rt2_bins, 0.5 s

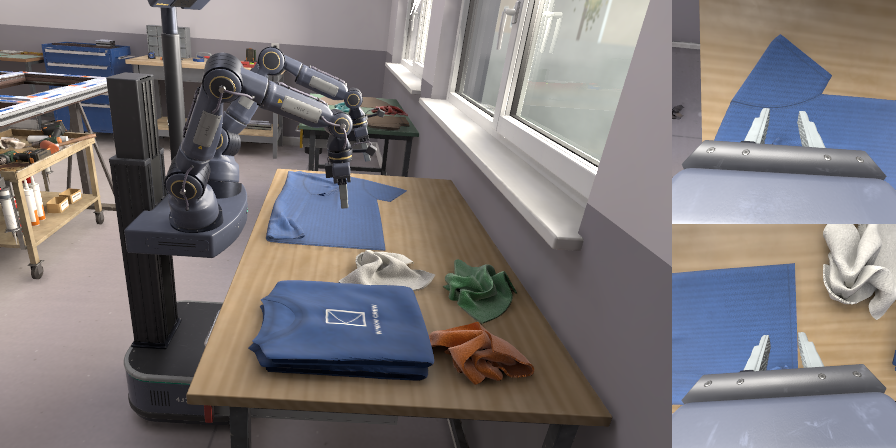R 512 -217 937, 15 0 -99, 1 -100 0, 40. L 599 263 938, 31 0 -95, 1 -100 0, 40. Base. Camera 475 -1457 1421, 1 91 -41, 100 1 7

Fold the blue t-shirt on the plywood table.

0 135 127 134 128 126 128 164 135 129 133 128 123 128 161 128 128 128
